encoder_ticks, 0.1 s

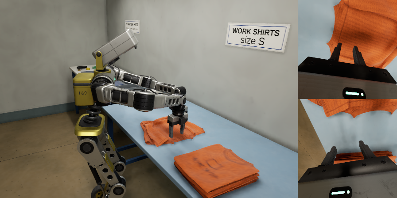R joints 98 49 -109 97 -86 77 -71, 462 -242 119, -1 0 -100, 88 47 0, 70. L joints 74 -4 -75 53 69 -91 83, 519 -52 97, 1 -5 -100, -47 88 -4, 36. Torso joints 418. Base. Camera 180 -1312 724, 10 93 -34, 99 -10 2
3163,2605,808,3157,1068,2921,1238,70,2895,2002,1196,2655,2833,1015,2991,36,418,0,0,2048

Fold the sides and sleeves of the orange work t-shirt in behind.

3164,2605,808,3158,1068,2922,1239,70,2894,2004,1197,2659,2833,1015,2992,36,418,3,0,2024
